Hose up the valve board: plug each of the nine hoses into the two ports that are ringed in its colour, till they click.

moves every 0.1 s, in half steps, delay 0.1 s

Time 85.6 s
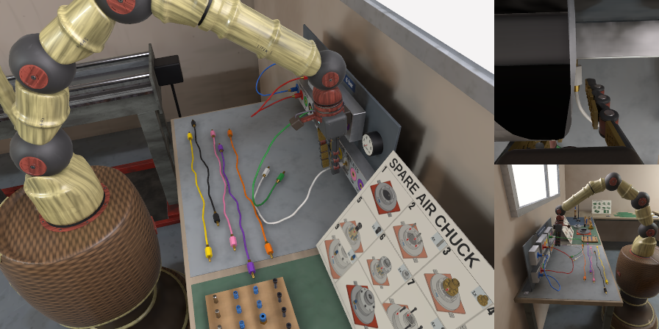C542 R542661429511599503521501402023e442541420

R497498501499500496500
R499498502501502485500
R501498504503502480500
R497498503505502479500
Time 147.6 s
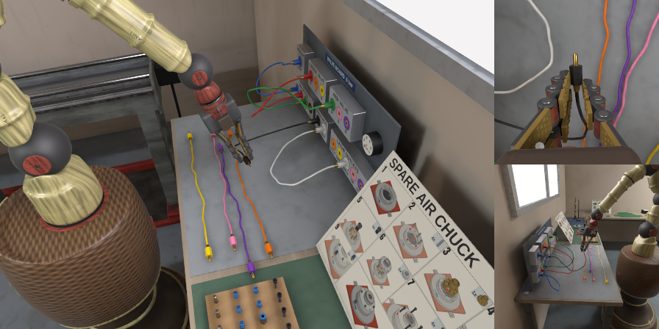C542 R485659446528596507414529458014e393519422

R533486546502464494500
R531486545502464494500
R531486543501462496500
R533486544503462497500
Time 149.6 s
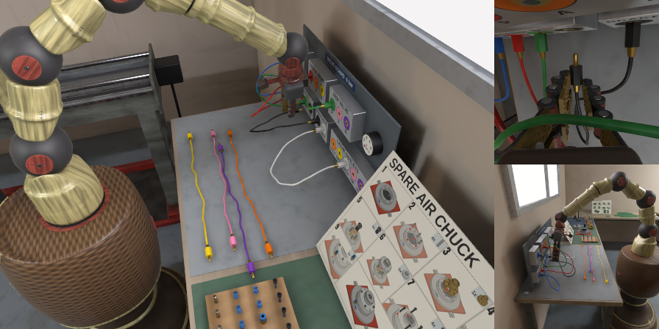C542 R523661495500591542518542411014e436543437

R509506505
hold
hold
R498496499
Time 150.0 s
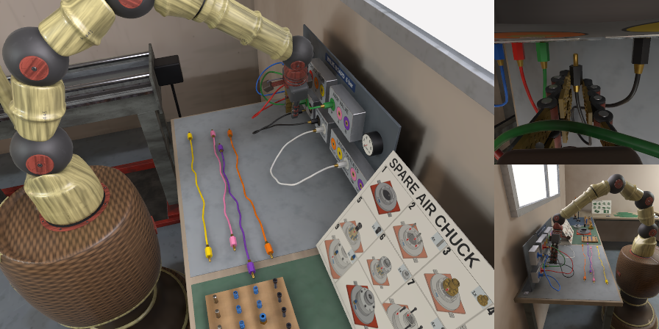C542 R524662496501590543519542411014e438545437

hold
hold
hold
hold
R506496502499502496500
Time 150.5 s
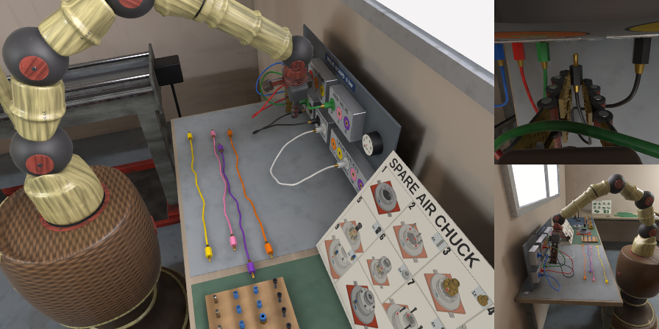C542 R524662496501590543519542411014e438545437

R513496505500502494500
R513496505
R511496504501500498500
R510496501
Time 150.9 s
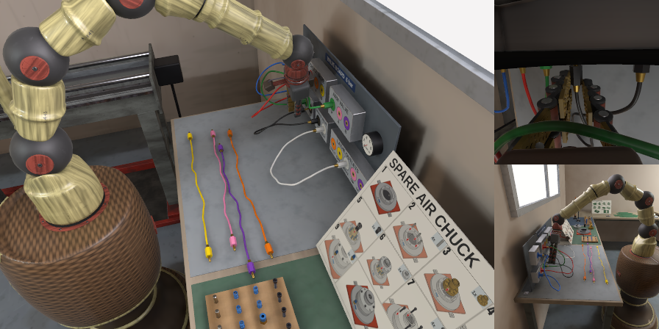C542 R527662497504590543519542411014e438545438

R508496501
R511496500501500498500
R513496500
hold
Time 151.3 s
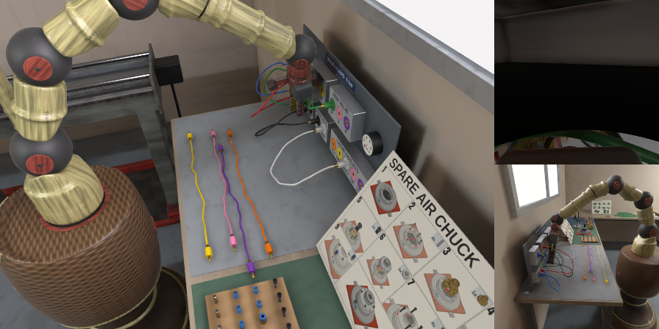C542 R528662497504590543520542411014e440546438

R506496500
hold
hold
R499498497500500500500
hold
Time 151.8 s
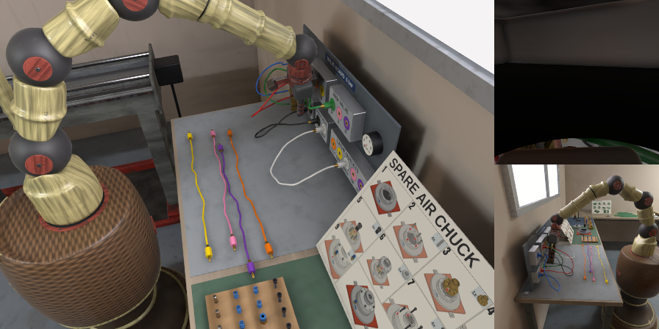C542 R528662497504590543520542411014e440546438

hold
hold
R499496497
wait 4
R499496497500500500510
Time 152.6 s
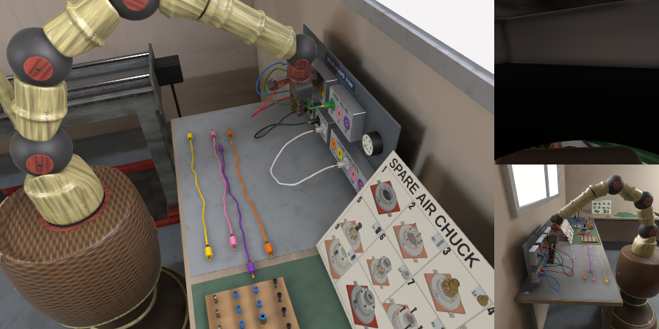C542 R528662497503590543520542411014e439546438

R499496497500500500509
hold
hold
hold
hold
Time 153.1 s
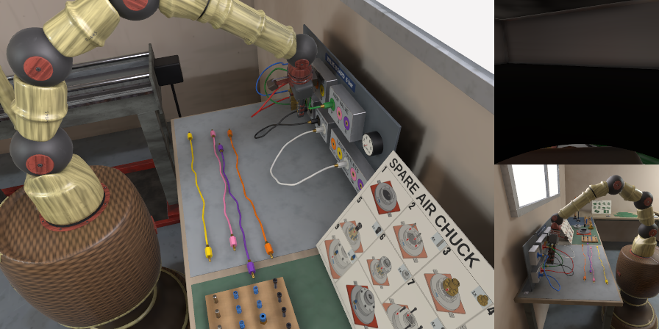C542 R529662497503590543520542411023e439546438

R498498499502504494500
R502498501502508488500
R500498500503510484500
R497496501504510482500
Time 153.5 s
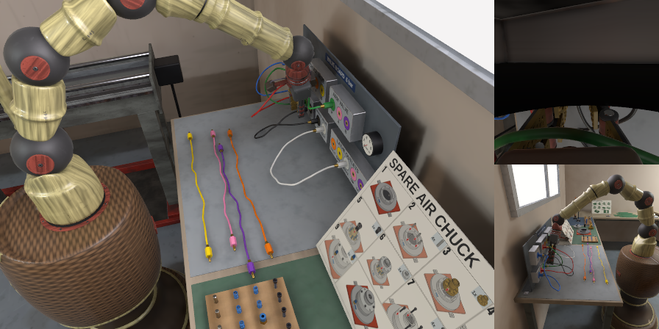C542 R529662497508589544519542411023e437545438

R496498499503508486500
R498496499500504494500
R499498497
hold
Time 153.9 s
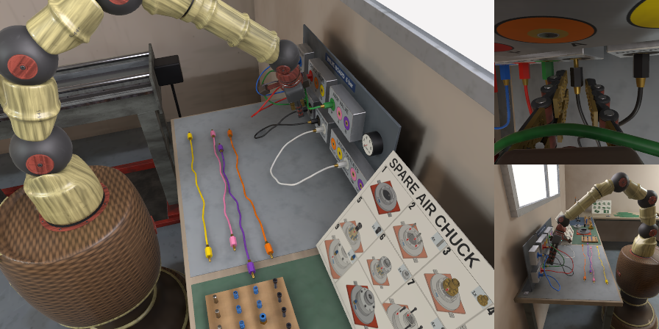C542 R528662498519587545518542411023e433543437

R499496497500500500477
hold
hold
hold
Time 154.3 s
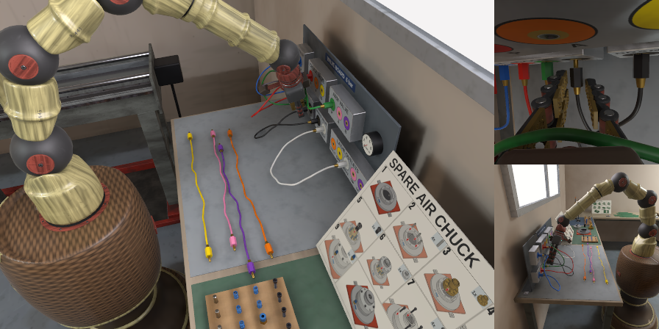C542 R529662498519587545518542411020e433542437

hold
hold
hold
hold
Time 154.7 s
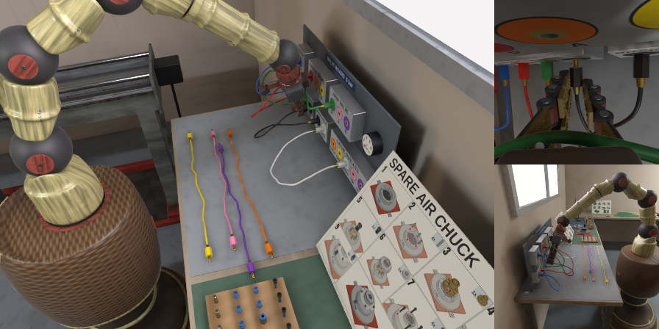C542 R529662498519588545518542411015e433542437

hold
hold
hold
hold
